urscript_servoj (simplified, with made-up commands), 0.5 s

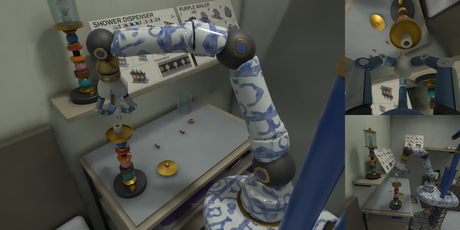R joints 5 23 58 79 -40 85 25, 502 223 366, 31 -16 -94, 85 48 20, 35, tips 0 -23 133, 23 14 133, -23 14 133. Torso joints 551. Base. Camera -98 485 734, 65 -54 -54, -66 -75 -5
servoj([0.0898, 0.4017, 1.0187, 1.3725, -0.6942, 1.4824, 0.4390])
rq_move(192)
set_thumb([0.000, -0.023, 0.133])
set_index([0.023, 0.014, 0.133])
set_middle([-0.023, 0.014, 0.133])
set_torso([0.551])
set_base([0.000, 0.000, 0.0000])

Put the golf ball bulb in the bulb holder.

servoj([0.0743, 0.4116, 1.0191, 1.3684, -0.6879, 1.4809, 0.4484])
rq_move(218)
set_thumb([0.000, -0.017, 0.130])
set_index([0.017, 0.011, 0.130])
set_middle([-0.017, 0.011, 0.130])
set_base([0.000, 0.000, -0.0001])
